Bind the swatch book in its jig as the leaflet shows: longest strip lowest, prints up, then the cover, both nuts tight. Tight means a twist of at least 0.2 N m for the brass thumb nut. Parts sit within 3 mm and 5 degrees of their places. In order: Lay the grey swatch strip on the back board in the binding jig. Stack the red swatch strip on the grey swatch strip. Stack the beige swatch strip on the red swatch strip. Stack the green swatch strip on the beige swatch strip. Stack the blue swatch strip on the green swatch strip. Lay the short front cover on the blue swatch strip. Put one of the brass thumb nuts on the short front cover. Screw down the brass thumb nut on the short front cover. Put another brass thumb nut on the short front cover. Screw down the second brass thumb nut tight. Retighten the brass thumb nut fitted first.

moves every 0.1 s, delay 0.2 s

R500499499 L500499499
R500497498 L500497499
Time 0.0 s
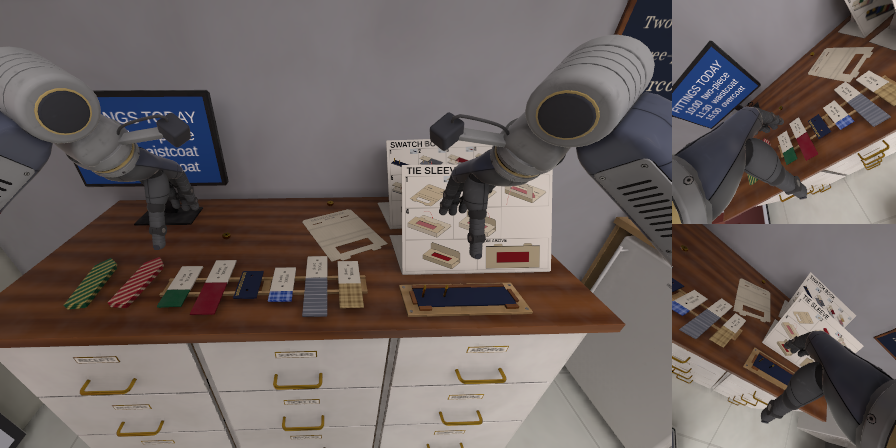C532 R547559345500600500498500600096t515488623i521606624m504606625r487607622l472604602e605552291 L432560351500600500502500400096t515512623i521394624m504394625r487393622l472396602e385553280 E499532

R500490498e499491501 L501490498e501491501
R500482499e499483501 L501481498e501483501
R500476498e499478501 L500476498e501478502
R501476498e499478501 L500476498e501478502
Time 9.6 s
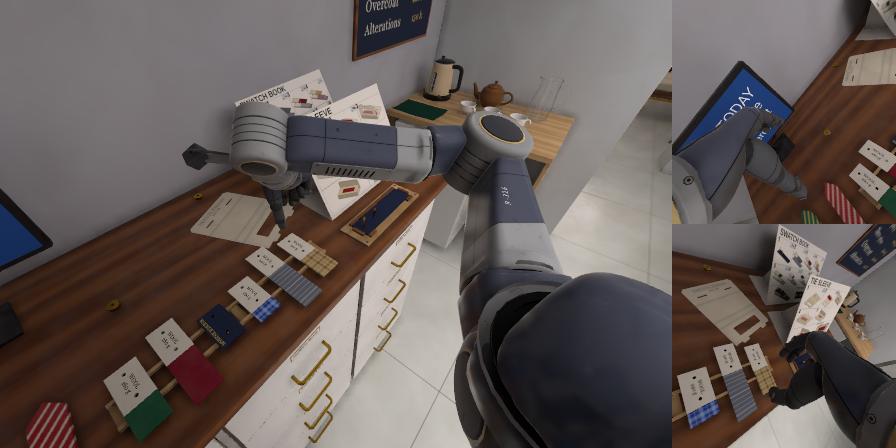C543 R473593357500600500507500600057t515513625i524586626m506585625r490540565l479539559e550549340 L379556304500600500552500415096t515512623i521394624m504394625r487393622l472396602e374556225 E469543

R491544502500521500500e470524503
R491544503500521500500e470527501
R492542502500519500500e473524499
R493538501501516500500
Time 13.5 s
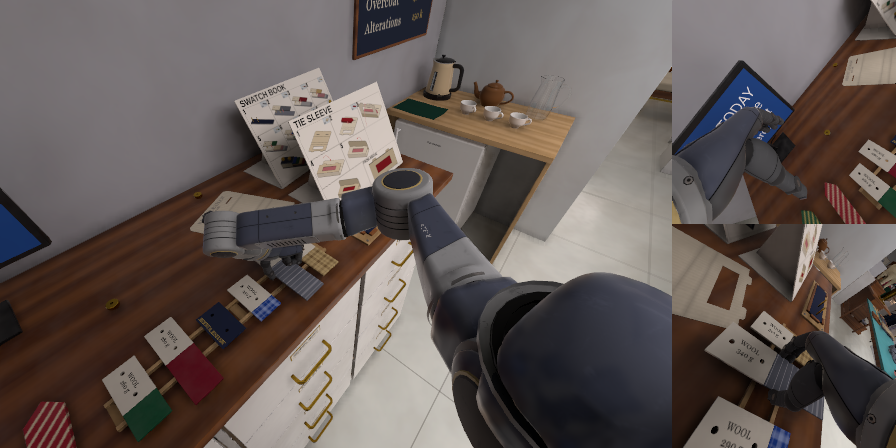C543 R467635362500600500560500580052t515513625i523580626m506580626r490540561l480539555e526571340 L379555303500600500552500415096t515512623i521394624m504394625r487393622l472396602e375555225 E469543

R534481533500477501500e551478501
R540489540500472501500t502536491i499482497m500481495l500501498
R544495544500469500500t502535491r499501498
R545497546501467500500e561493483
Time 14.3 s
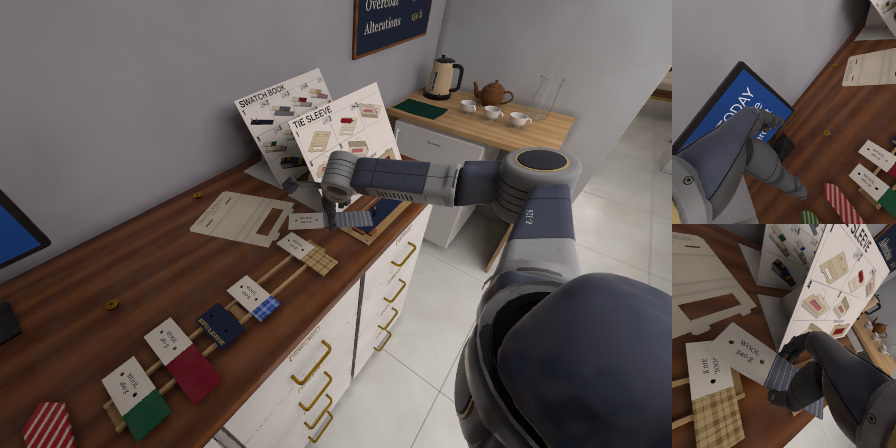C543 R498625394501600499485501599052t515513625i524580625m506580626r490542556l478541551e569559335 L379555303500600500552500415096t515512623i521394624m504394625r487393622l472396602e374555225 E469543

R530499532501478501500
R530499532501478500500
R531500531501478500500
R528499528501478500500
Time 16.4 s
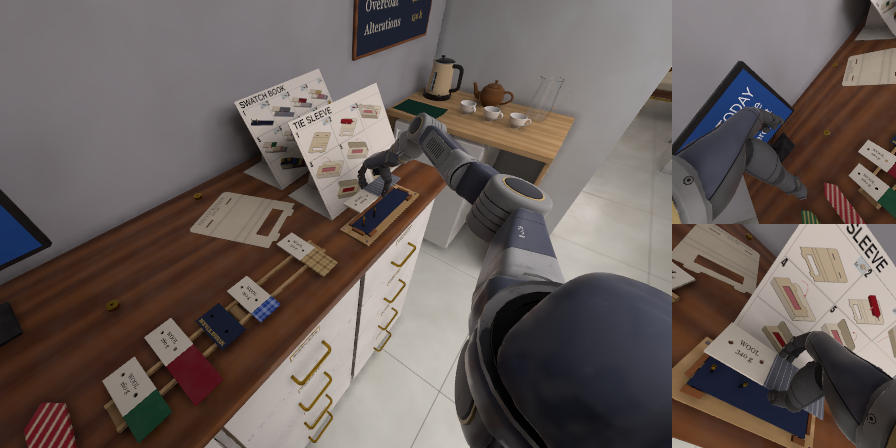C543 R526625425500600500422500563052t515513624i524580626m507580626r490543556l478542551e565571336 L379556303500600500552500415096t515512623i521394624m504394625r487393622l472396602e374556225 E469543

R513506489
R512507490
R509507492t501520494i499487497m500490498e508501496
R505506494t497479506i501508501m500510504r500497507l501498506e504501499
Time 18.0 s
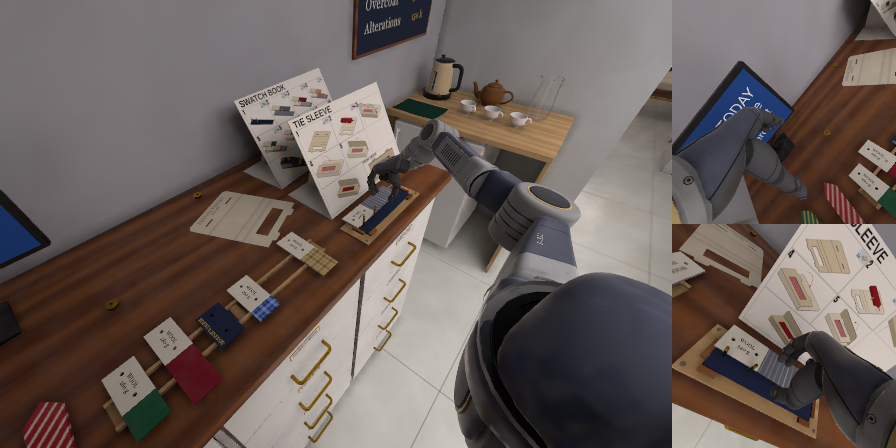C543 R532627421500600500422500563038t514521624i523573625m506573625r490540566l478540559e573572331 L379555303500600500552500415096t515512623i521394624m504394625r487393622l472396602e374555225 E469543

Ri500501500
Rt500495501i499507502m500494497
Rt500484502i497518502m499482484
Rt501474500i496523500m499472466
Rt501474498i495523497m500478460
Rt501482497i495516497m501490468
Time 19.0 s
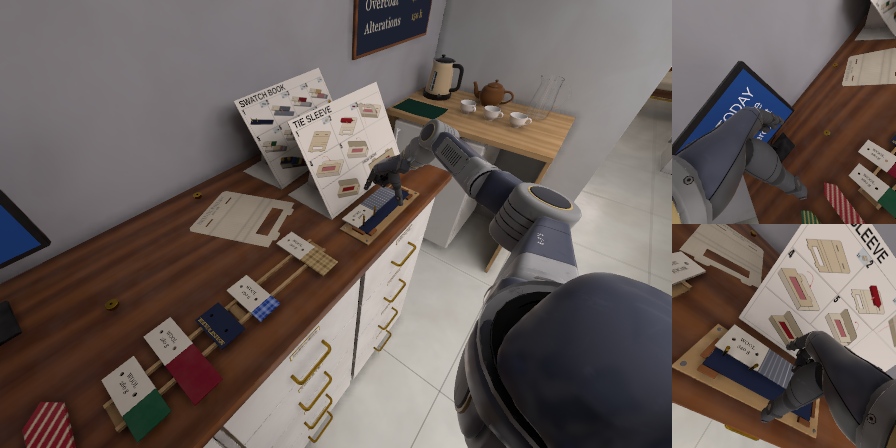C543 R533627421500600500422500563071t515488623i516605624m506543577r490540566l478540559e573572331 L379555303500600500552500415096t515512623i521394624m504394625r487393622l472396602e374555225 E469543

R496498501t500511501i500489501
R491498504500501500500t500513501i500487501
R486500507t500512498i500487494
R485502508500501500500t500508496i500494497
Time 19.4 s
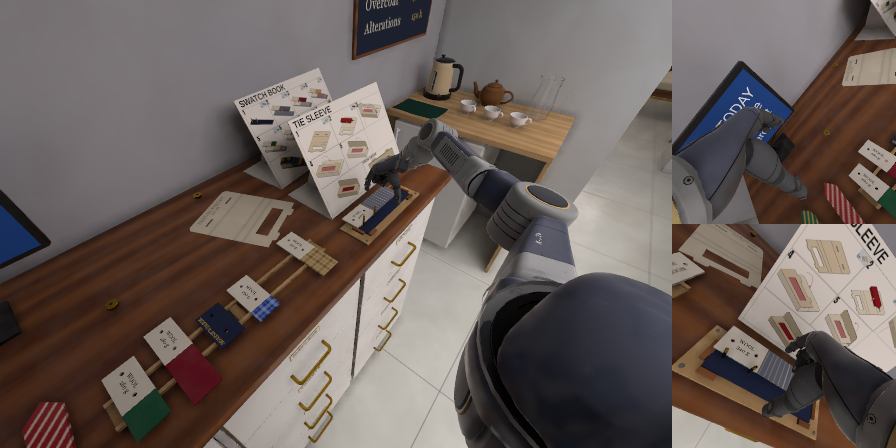C543 R531627421500600500422500563059t515496624i515596625m506543574r490540566l478540559e573572332 L379555303500600500552500415096t515512623i521394624m504394625r487393622l472396602e374555225 E469543

R488504505t500505495i500497495
R494505502t500503501i500498501m500500499
Rt500498502i500500499m500501500
Rt502500498i500500499m500501500
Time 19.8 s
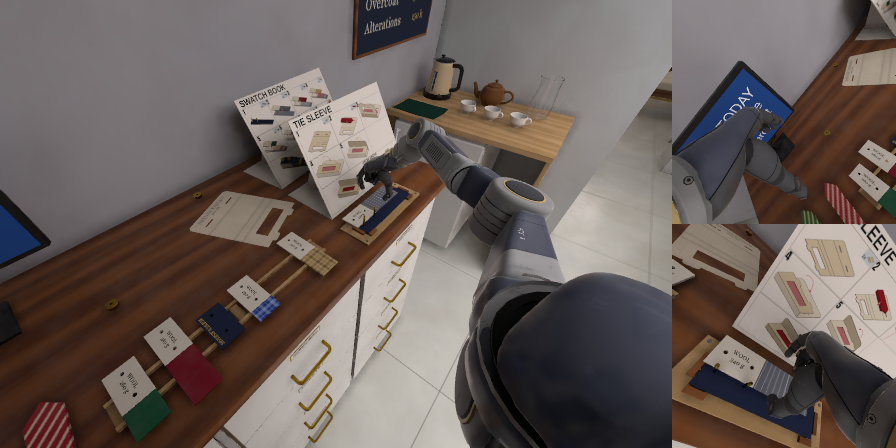C543 R526628425500600500423500564044t516507620i515587621m506543574r490540566l478540559e566572335 L379555303500600500552500415096t515512623i521394624m504394625r487393622l472396602e374555225 E469543

Rt500500497m500500501
Rt497500497
R499500498t498502498m500499500
R499501497t500505499i500495499m500500498r500500499l501500499
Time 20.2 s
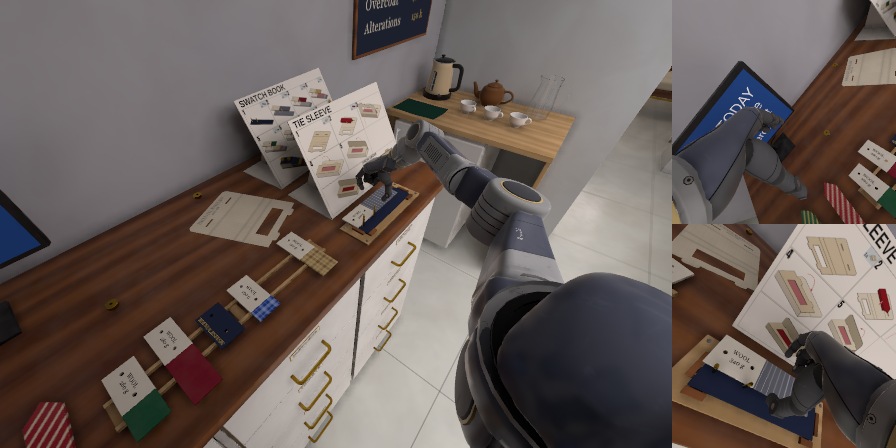C543 R526629425500600500423500564044t516507620i515586620m506544575r490540566l478540559e565572335 L379555303500600500552500415096t515512623i521394624m504394625r487393622l472396602e374555225 E469543

R500504497500500499500t501501498i500499499m500500499r500499500l501500500
R501508498t500499499r500500501
R500512498t500498499i500502499m500500501r500500501
R500516498
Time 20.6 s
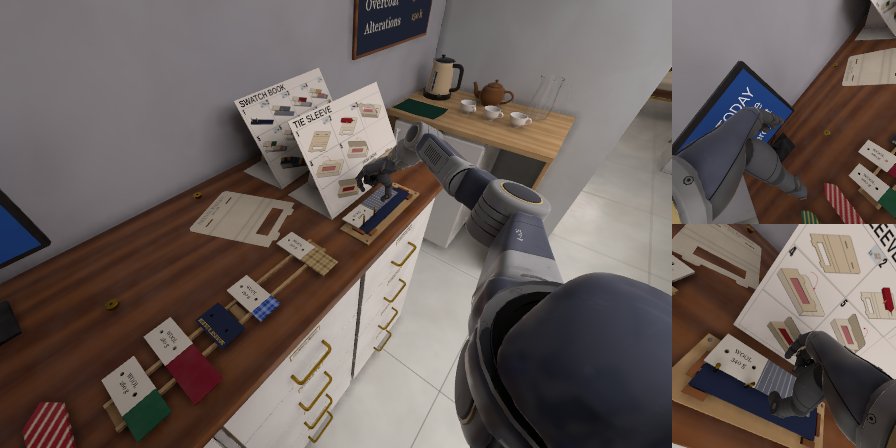C543 R526631424501600500423501564040t515509618i515584619m506544574r490540566l479539559e565573335 L379555303500600500552500415096t515512623i521394624m504394625r487393622l472396602e374555225 E469543

R499518498
R499516498
R500512498
R501508498
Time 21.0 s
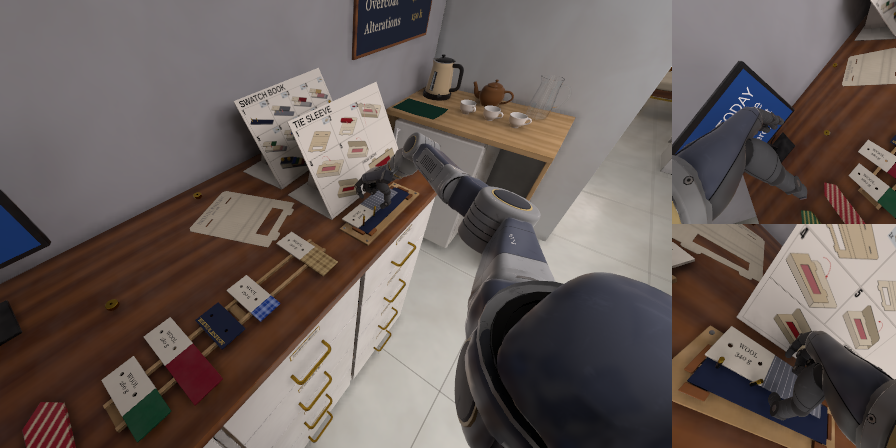C543 R526638424501600500423501564041t515508617i515585618m506544574r490540566l479540559e563576335 L379555303500600500552500415096t515512623i521394624m504394625r487393622l472396602e374555225 E469543

R500504498
Rt499500500
hold
hold
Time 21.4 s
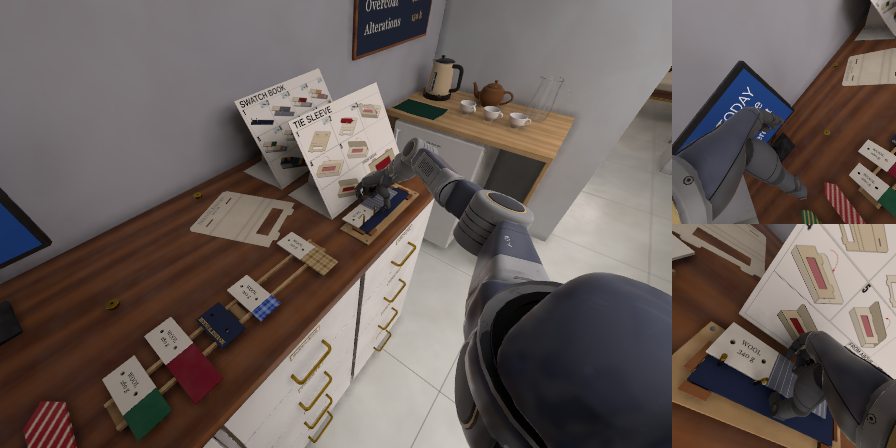C543 R526640425501600500423501564041t515508617i515585618m506544574r490540566l479540559e562578336 L379555304500600500552500415096t515512623i521394624m504394625r487393622l472396602e374555226 E469543

Rt500504495i500495492
Rt501505492
Rt500505493i500496493
Rt501503498i500499500
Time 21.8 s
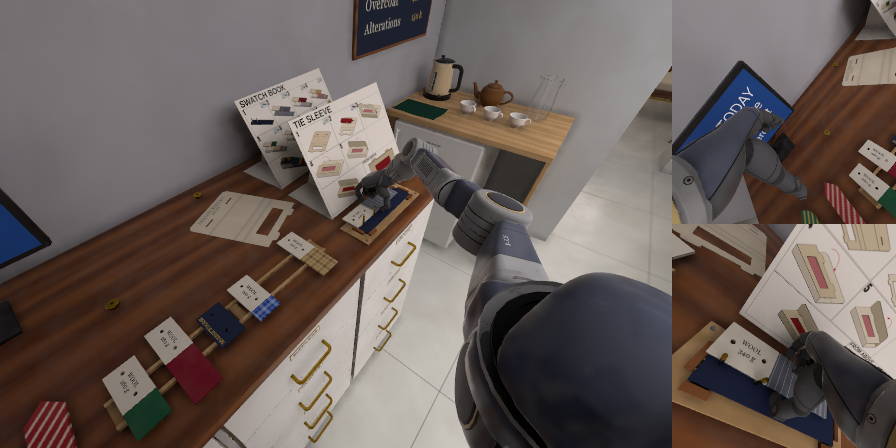C543 R526641425501600499423501564037t515510614i515582613m506544574r490540566l479540559e561578336 L379555304500600500552500415096t515512623i521394624m504394625r487393622l472396602e374555226 E469543

Rt500502503i500497501m500500499r500500499
Rt500503503i500495501m500500497r500500497l500500497
hold
Rt500504499i501495498m500500497r500500497
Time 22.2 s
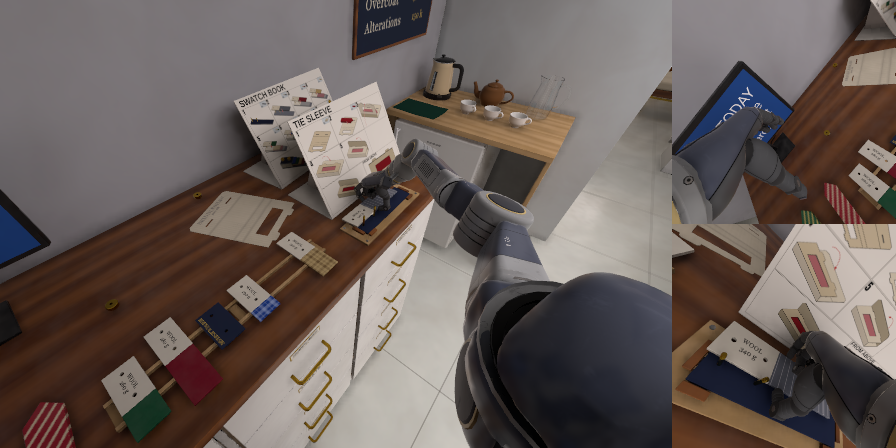C543 R526641425501600500423501564034t515513612i515581611m506544574r490540566l479540559e562578335 L379555303500600500552500415096t515512623i521394624m504394625r487393622l472396602e374555225 E469543

Rm500500497r500500497l500500498
R500499498m500500497r500500497l500500498
R500497498m500500497r500500497l500501498
R501494498
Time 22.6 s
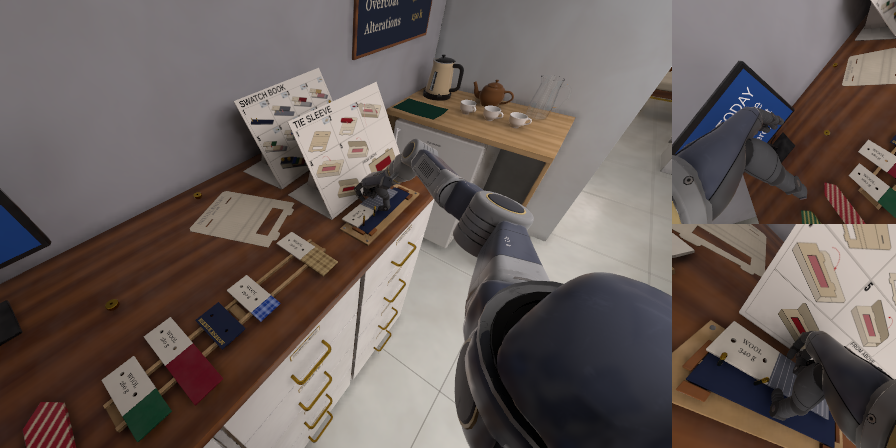C543 R526641425501600500423501564034t515513612i515580610m506544570r490540562l479540556e562578335 L379555303500600500552500415096t515512623i521394624m504394625r487393622l472396602e374555225 E469543

R500492498m500500497r500501498l500501498
R500490498
R500489498e501492502
R500488498m500501499r500501499
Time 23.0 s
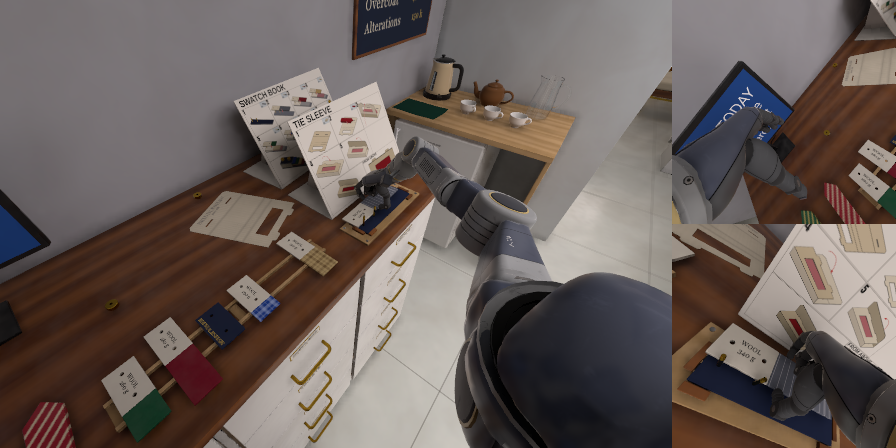C543 R526639424501600500423501564034t515513612i516580610m506544566r490540559l478541553e562578335 L379555303500600500552500415096t515512623i521394624m504394625r487393622l472396602e374555225 E469543

R500486498
R500479498
R500475498
R500479498
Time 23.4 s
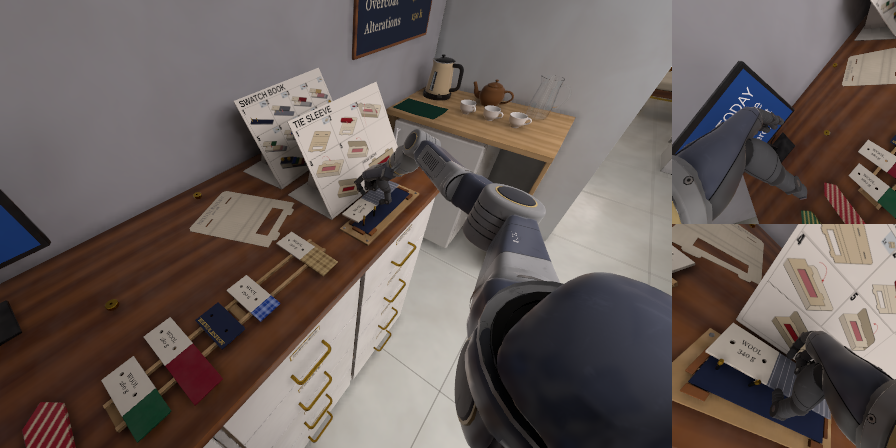C543 R526634424501600500423501564034t515513612i516580610m506545565r490541558l478541553e565575335 L379555303500600500552500415096t515512623i521394624m504394625r487393622l472396602e374555225 E469543

R501486499
R502493500
R503498500500499501500
hold
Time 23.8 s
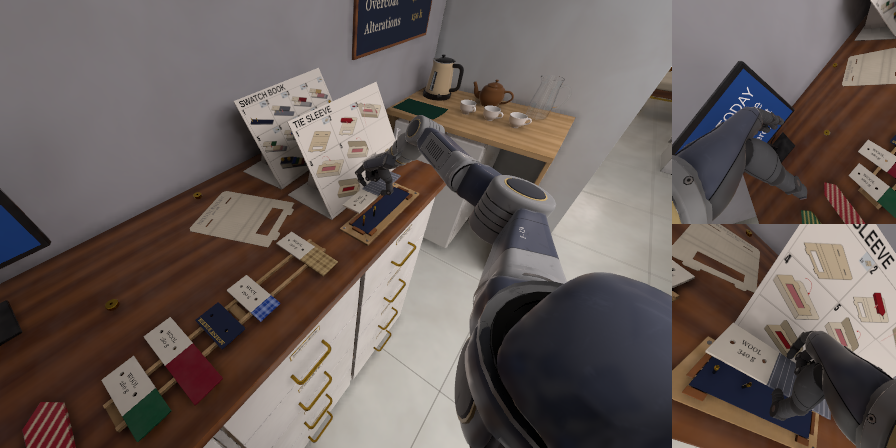C543 R526626425501600500423501564034t515513612i516580610m506545565r490541558l478541553e566571335 L379555303500600500552500415096t515512623i521394624m504394625r487393622l472396602e374555225 E469543

hold
hold
R502500496
R505501494
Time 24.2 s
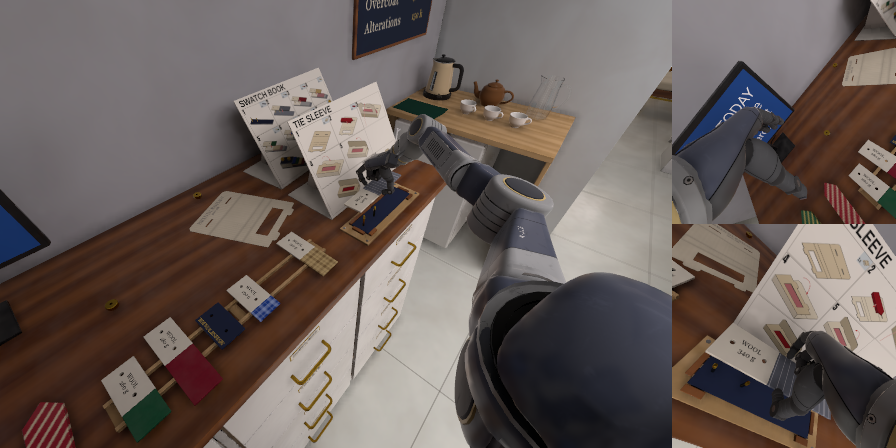C543 R527626425500600500422500563034t515513612i516580610m506545565r490541558l478541553e565571335 L379555303500600500552500415096t515512623i521394624m504394625r487393622l472396602e374555225 E469543

R510504491
R513507488
R512507489
R508505491
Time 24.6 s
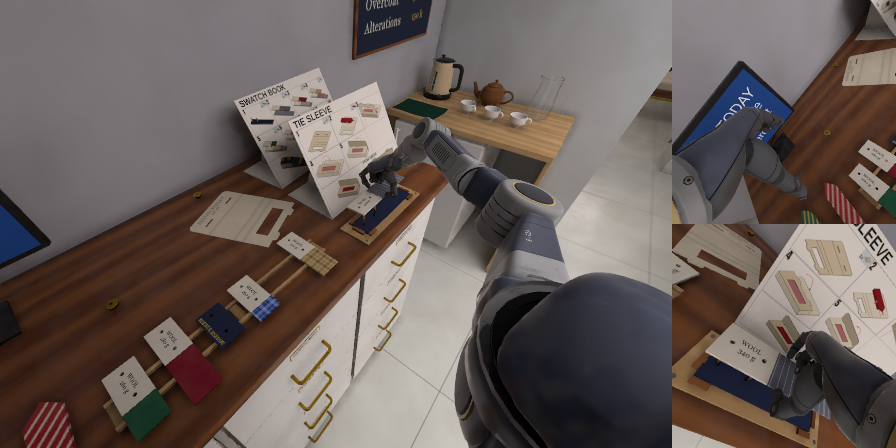C543 R530628423500600500422500563034t515513612i516580610m506545565r490541558l478541553e569572334 L379555303500600500552500415096t515512623i521394624m504394625r487393622l472396602e374555225 E469543

R504504495e503499497
R501505497
R499506499
R499509499
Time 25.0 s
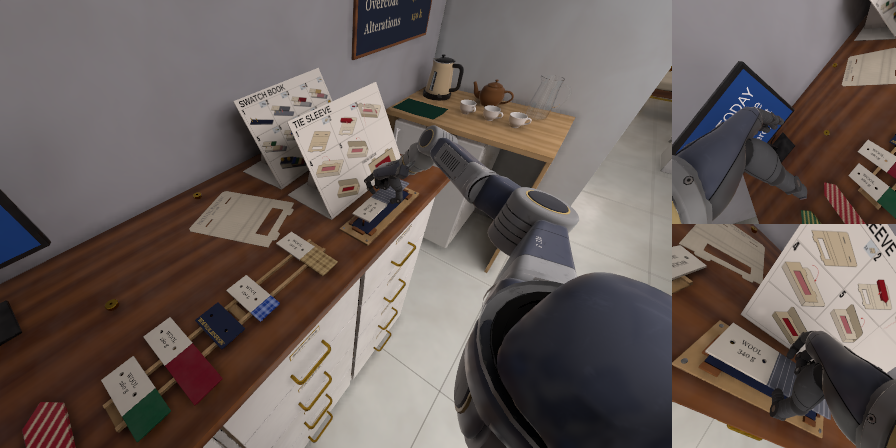C543 R533631420500600500422500563034t515513612i516580610m506545565r490541558l478541553e573574331 L379555303500600500552500415096t515512623i521394624m504394625r487393622l472396602e374555225 E469543

R500511498
R500513498
R500513498
R500511498
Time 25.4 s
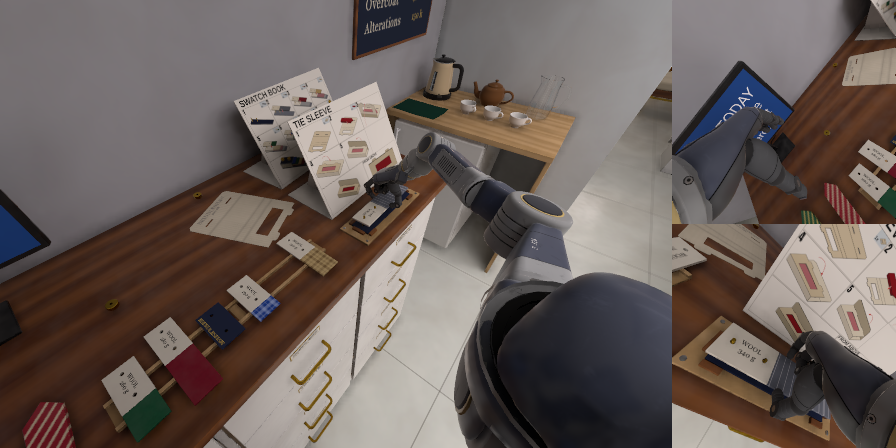C543 R533635420500600500422500563034t515513612i516580610m506545565r490541558l478541553e573576331 L379555303500600500552500415096t515512623i521394624m504394625r487393622l472396602e374555225 E469543

R500507499
R500504499
hold
hold
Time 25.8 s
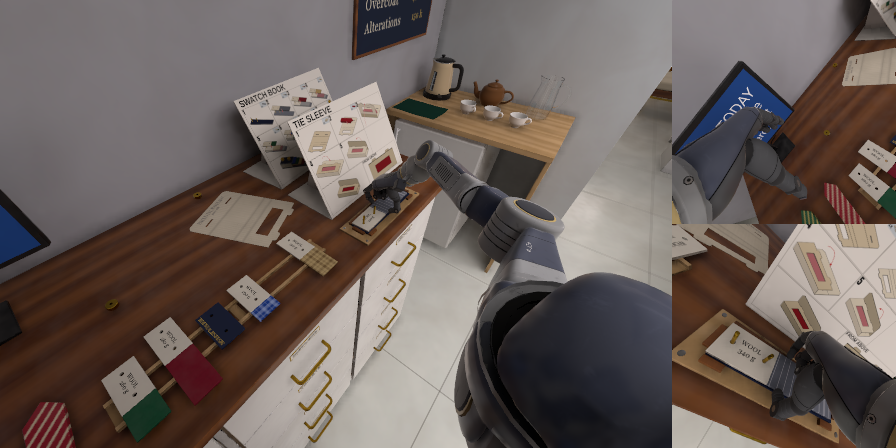C543 R532640420500600500422500563034t515513612i516580610m506545565r490541558l478541553e571578331 L379555303500600500552500415096t515512623i521394624m504394625r487393622l472396602e374555225 E469543

R500499498
hold
Ri500497500r500501499
Rt500501500i500499500r500501500
Rt500499501i500501501r500499500
Rt500498503i500502503r500499500
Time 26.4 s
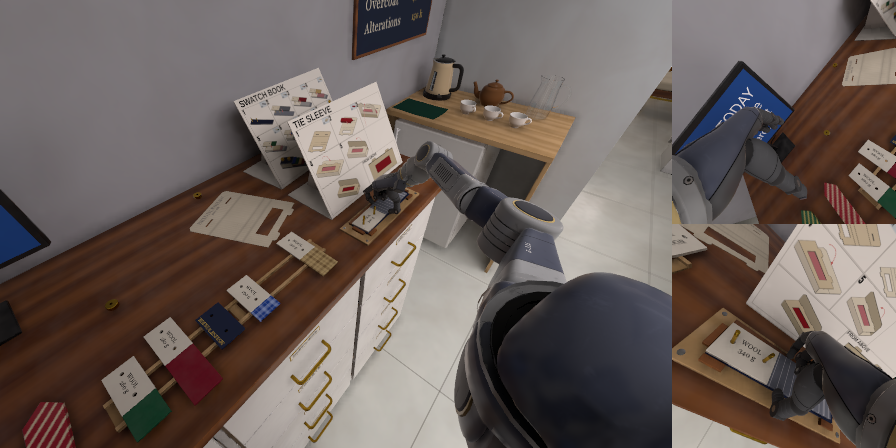C543 R533640420500600500422500563034t515513612i515580611m506545565r490542558l478541553e571579331 L379555303500600500552500415096t515512623i521394624m504394625r487393622l472396602e374555225 E469543

Rt500497506i500503506
Rt500497504i500504506m500499503r500500502l500499502
Rm500499505r500500504l501498503
Rt500499500i500503502m500499505
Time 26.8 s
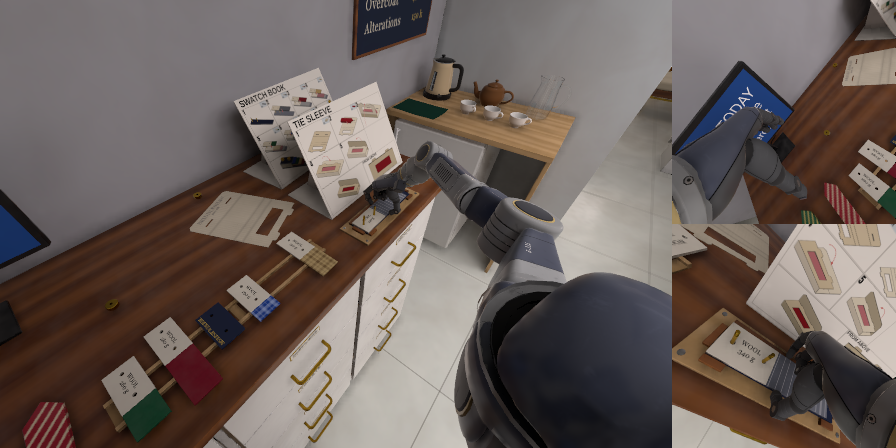C543 R533640420500600500422500563039t515510616i515583615m506545565r491541558l478541553e571579331 L379555303500600500552500415096t515512623i521394624m504394625r487393622l472396602e374555225 E469543

Rl500500502
R499501498500500499500i500503501r500499502
hold
R500501498
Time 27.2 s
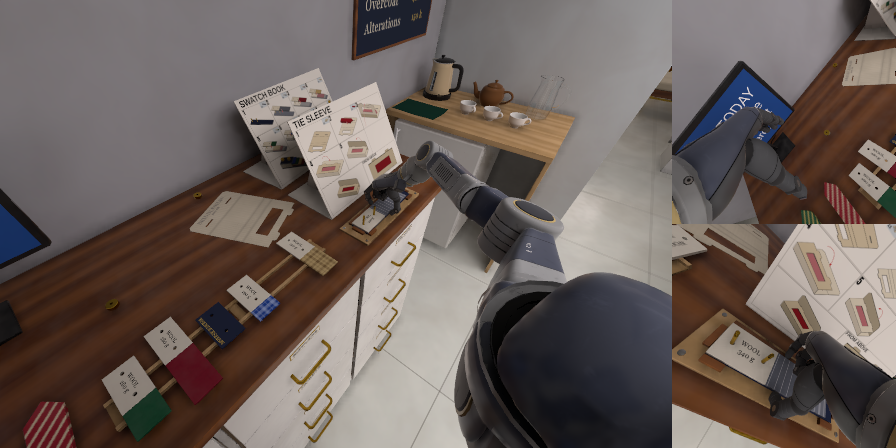C543 R533640420500600500422500563040t515509617i515584618m506543570r491541562l479539556e571579331 L379555304500600500552500415096t515512623i521394624m504394625r487393622l472396602e374555225 E469543

hold
Ri499503501
R500498499
R500494499i499504501
R499487499i500501500l500500501
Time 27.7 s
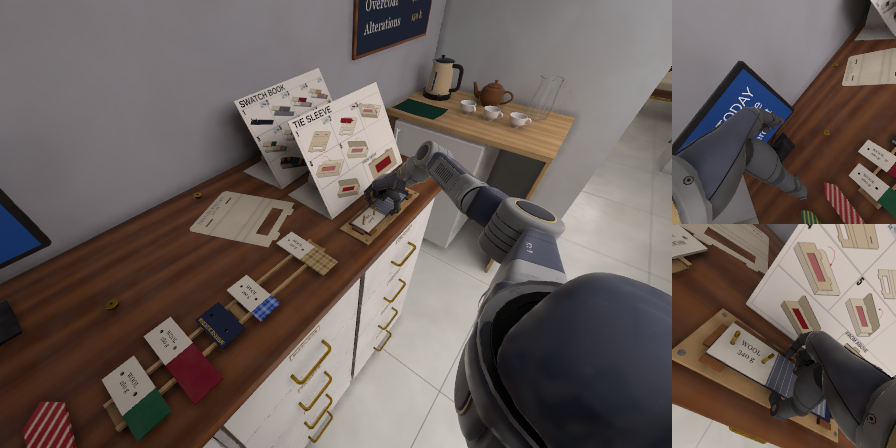C543 R533640420500600500422500563040t515509617i515584618m506543570r491540563l478540556e571579331 L379555304500600500552500415096t515512623i521394624m504394625r487393622l472396602e374555225 E469543

R500478498i501499499m500500502r499500501l500500502
R501470498t500499500m500500503r499500502
R500467497i500499499m500500503r500500502e504482502
R499470498r500500502l501500501e503481501
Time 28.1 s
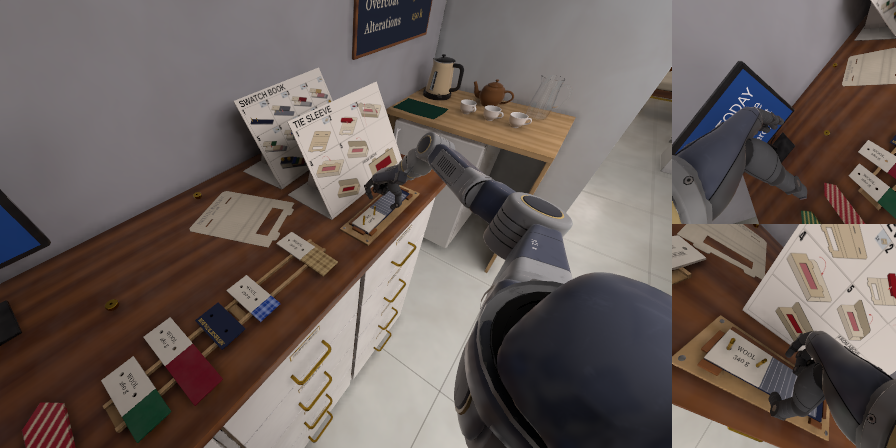C543 R533633420501600500422500563041t515509617i515586618m506543571r490540564l478540558e573576331 L379555303500600500552500415096t515512623i521394624m504394625r487393622l472396602e374555225 E469543

R500476498e501487502
R500483499
R500489499
Rl500499501
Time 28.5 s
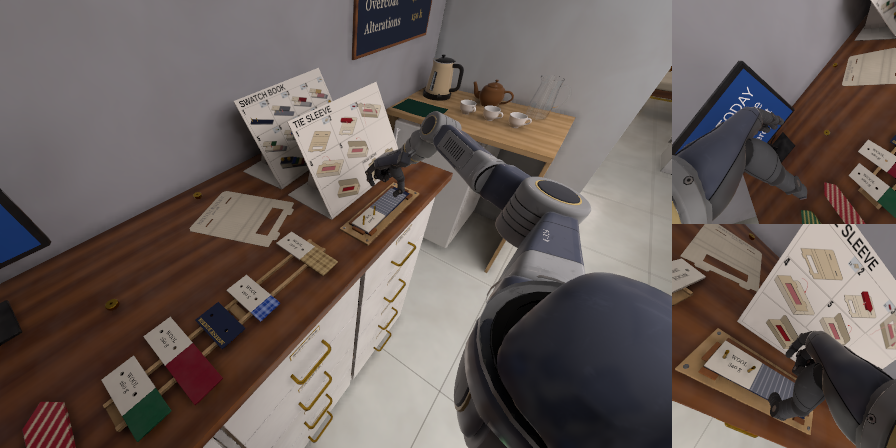C543 R533621420501600500422500563041t515508617i515586618m506543574r490540566l479540559e575569331 L379555303500600500552500415096t515512623i521394624m504394625r487393622l472396602e374555225 E469543

R500497498
hold
hold
hold
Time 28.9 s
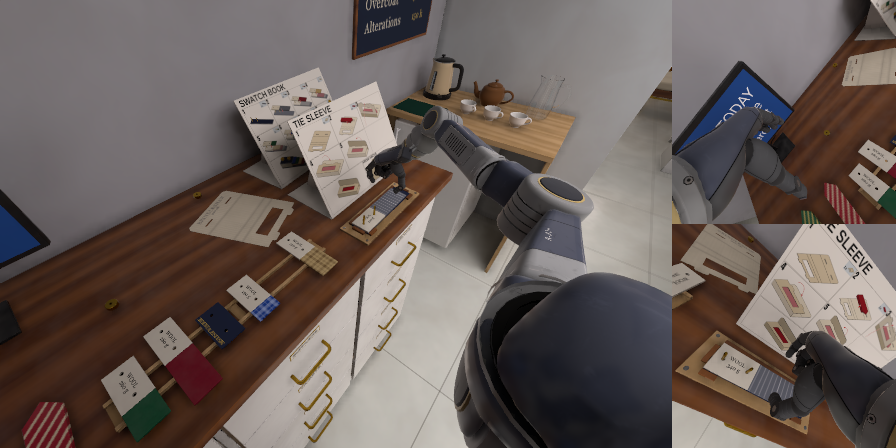C543 R532619420501600500422500563041t515508617i515586618m506543574r490540566l479539560e575568331 L379555303500600500552500415096t515512623i521394624m504394625r487393622l472396602e374555225 E469543

Rt500498502i501503503m500500505
Rt501492505i503510506m499502521
Rt501486507i505514507m499522542
Rt495484504i506515504m500555544
Rt501489501i506507501m501553528
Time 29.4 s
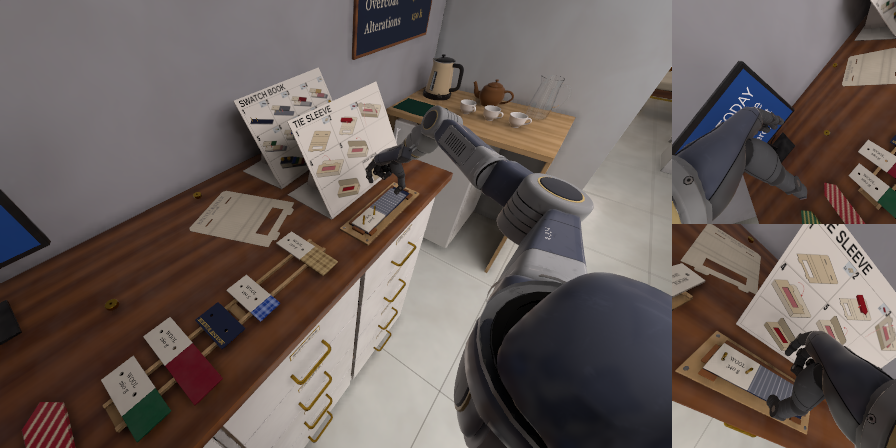C543 R532619420501600500422500563051t516503621i517593623m505543588r490540566l479539560e575568331 L379555303500600500552500415096t515512623i521394624m504394625r487393622l472396602e374555225 E469543

Rt500494499i504504500m501537509
Ri502502500m501517500
hold
Rt500499500
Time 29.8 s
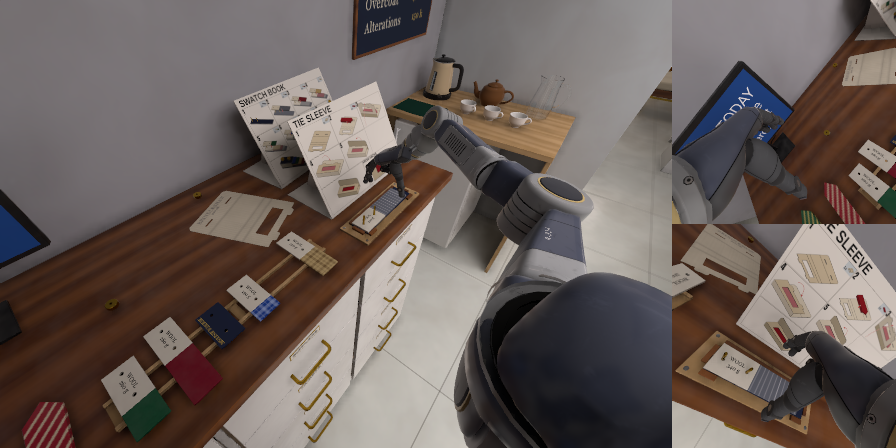C543 R532619420501600500422500563096t515489623i524605624m506600626r490540566l479539560e575568331 L379555303500600500552500415096t515512623i521394624m504394625r487393622l472396602e374555225 E469543

Rt500509501i500496501m500497499
R497499495500502501500t500516502i500488501m500489500
R492499491500504501500t500514501i500489500m500488500
R486499484500506500500i500492499m500488500
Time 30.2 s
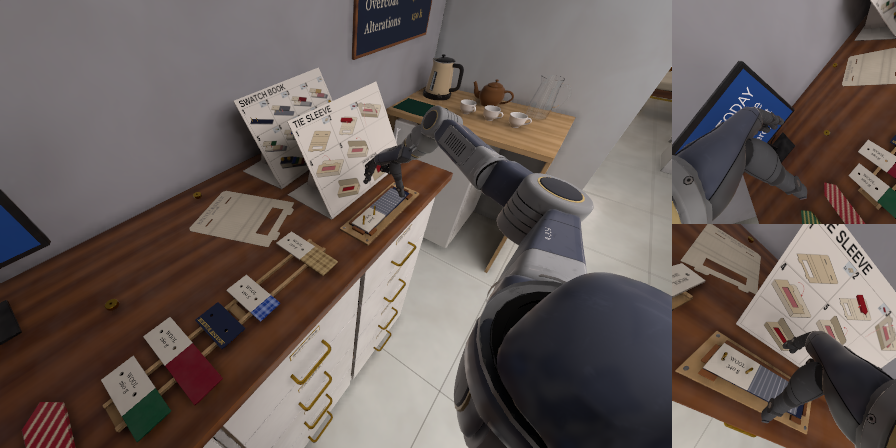C543 R532619420500600500423500563096t515491624i524601626m506603625r490540566l479539560e575568331 L379555303500600500552500415096t515512623i521394624m504394625r487393622l472396602e374555225 E469543

R479499477501508500500t500504500i500499499m500495500
R470499469501512500500t500498499m500500499e518488488
R463499462500515500500t501500500i500493501m500495500r500500499l500501499
R458499456499517500500t500498499i500497500m500498500r500501500l500501500
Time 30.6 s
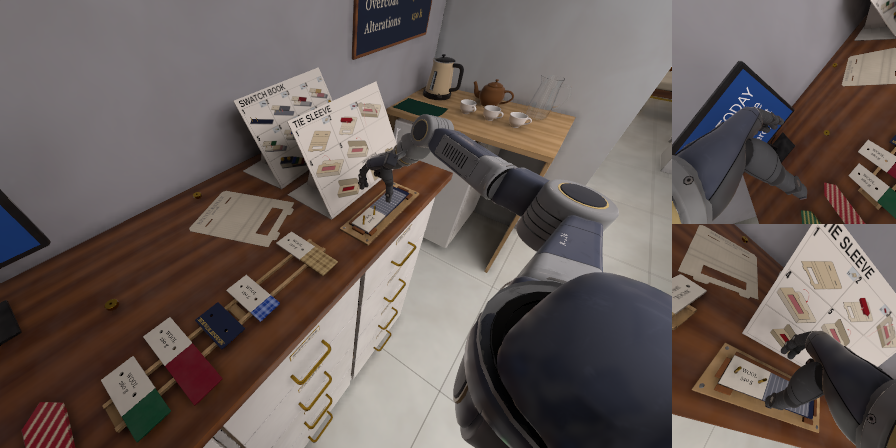C543 R525619412500600501430500571072t515505626i523592625m506591625r490540566l479539560e581568327 L379555303500600500552500415096t515512623i521394624m504394625r487393622l472396602e374555225 E469543

R455499453499518501500e498490502 Le500500500
R453499453500519501500r500500501
R453499453500519501500t500500499i500499500m500499500
R453499453499520500500t501514500i500493500m500493499r500500498l501500498
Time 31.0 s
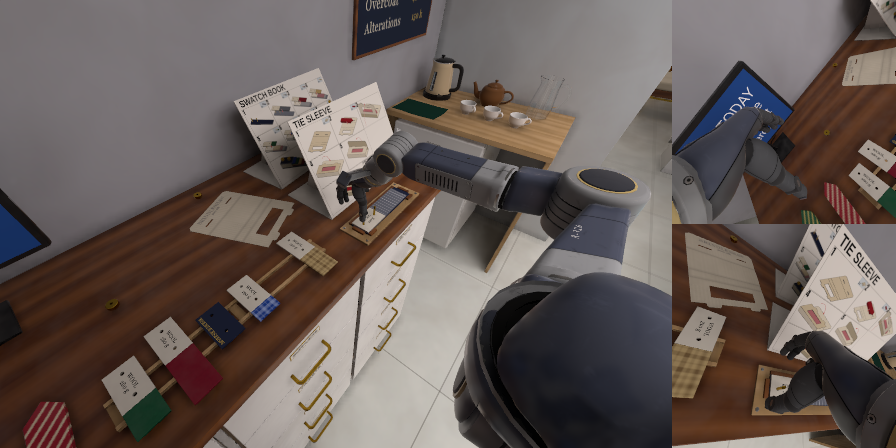C543 R507620394500600500450500587071t515503625i523589625m506589625r490541566l478540560e585561325 L379555304500600500552500415096t515512623i521394624m504394625r487393622l472396602e374555225 E469543

R453499453499520500500t500502500i501500500m500501500r500500499l501499500e459497525
R453499452500520500500i500502500m500502500e450498526
R453500452500520500500r500500501e441501525
R453500452500519500500t500498500e432504521
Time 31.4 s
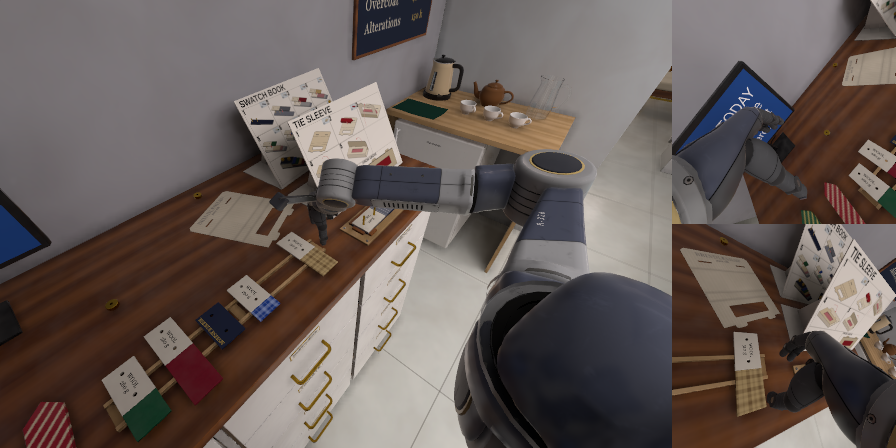C543 R486620373500600500478500597063t515508624i524586625m506587625r490540565l479539559e573559333 L379555304500600500552500415096t515512623i521394624m504394625r487393622l472396602e374555225 E469543

R453500452499519500500e425502514
R454500452499520500500e421501506
R454499452500520500500e420505497
R454500452500519500500e421500488
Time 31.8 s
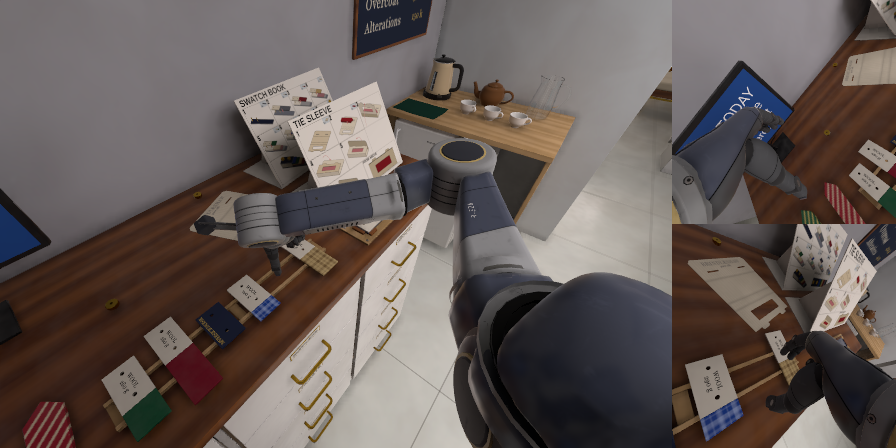C543 R466619353500600500507500600069t515505624i523588625m506588625r490540566l479539560e545559342 L379555303500600500552500415096t515512623i521394624m504394625r487393622l472396602e374555225 E469543

R454500452499519500500e423484478 Le500499501
R455500452500519500500e424475468
R455500453500519500500e431477460
R459505457500517501500e441492458
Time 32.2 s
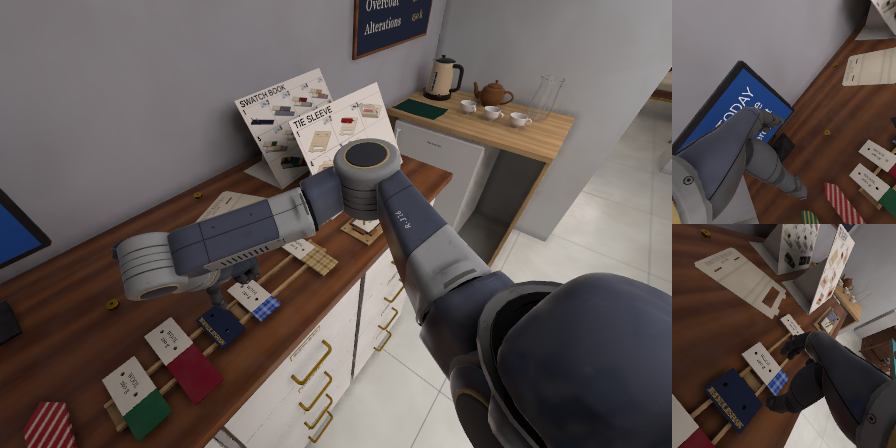C543 R445620332500600500536500593069t515505624i523588625m506588625r490540566l479539560e511557337 L379555303500600500552500415096t515512623i521394624m504394625r487393622l472396602e374555225 E469543

R464512462499514501500e453511461
R472519470499511500500e465520466
R480522479500509500500
R489519487500506501500
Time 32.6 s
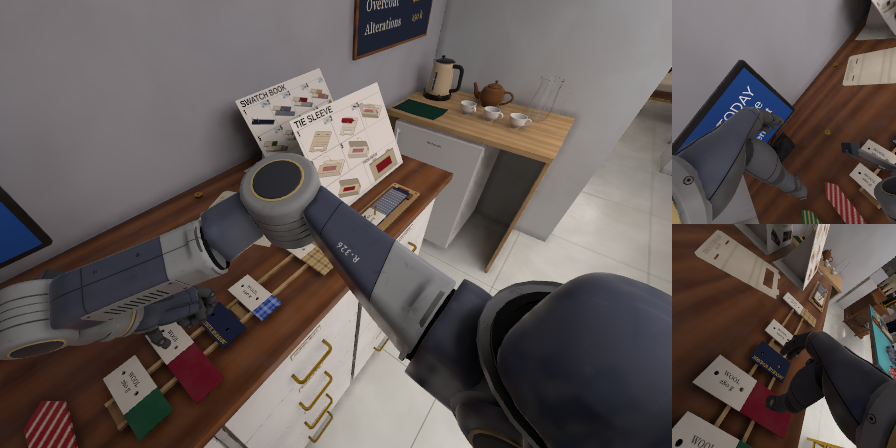C543 R428624315500600500557500582069t515505624i523588625m506588625r490540566l479539560e485554320 L379555304500600500552500415096t515512623i521394624m504394625r487393622l472396602e375555225 E469543

R495512493500503501500
R499505497
hold
hold
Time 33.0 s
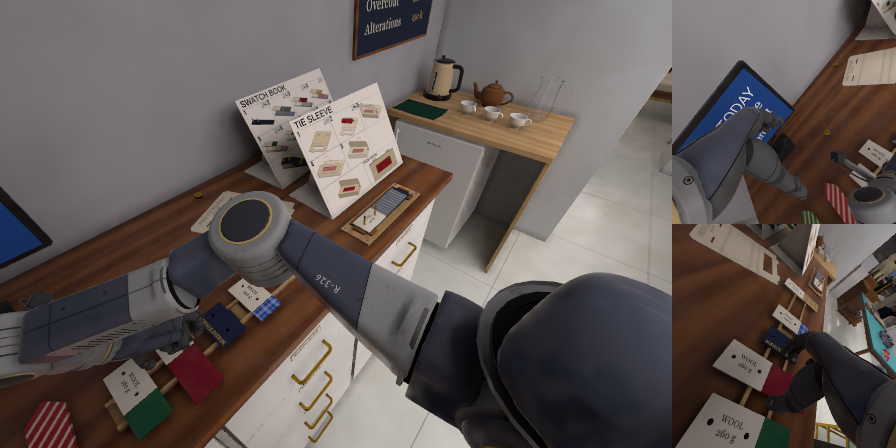C543 R423631309500600500564500577069t515505624i523588625m506588625r490540566l479539560e477561310 L380555304500600500552500415096t515512623i521394624m504394625r487393622l472396602e375555225 E469543

hold
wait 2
R503499500
hold
hold
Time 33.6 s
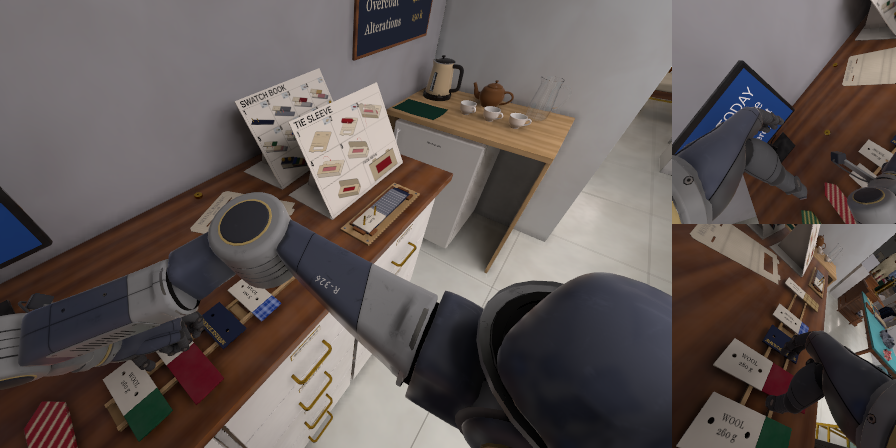C543 R423631309500600500564500577069t515505624i523588625m506588625r490540566l479539560e477561310 L380555304500600500552500415096t515512623i521394624m504394625r487393622l472396602e375555225 E469543

R502500500
hold
Rt500502500i500498500m500498500
R502501499t500505500
R503504499t500502500
R503509499t500505500i500497500m500497500r500500499l500500499
